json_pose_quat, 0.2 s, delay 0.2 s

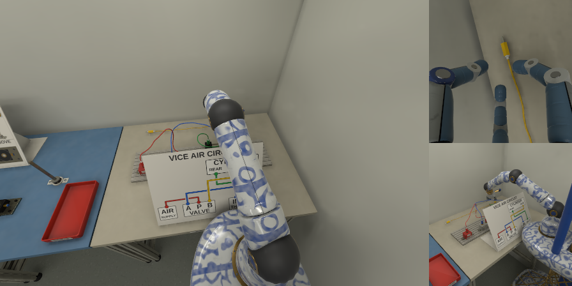R 732 -76 84, 37 -57 -73, -40 61 -68, 38, tips 0 -27 146, 23 14 146, -23 13 147. Base. Head -8 50. Camera 17 140 735, 64 -9 -77, -14 -99 0
{"arm": {"position": [0.732, -0.076, 0.084], "rotation": [0.105, -0.267, 0.892, -0.350], "gripper": 0.038, "thumb": [0.000, -0.027, 0.146], "index": [0.023, 0.014, 0.146], "middle": [-0.023, 0.013, 0.147]}, "base": [0.000, 0.000, 0.000], "head": [-0.140, 0.871]}

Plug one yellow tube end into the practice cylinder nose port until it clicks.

{"arm": {"position": [0.744, -0.097, 0.067], "rotation": [0.107, -0.268, 0.891, -0.351], "middle": [-0.024, 0.014, 0.147]}, "head": [-0.140, 0.870]}
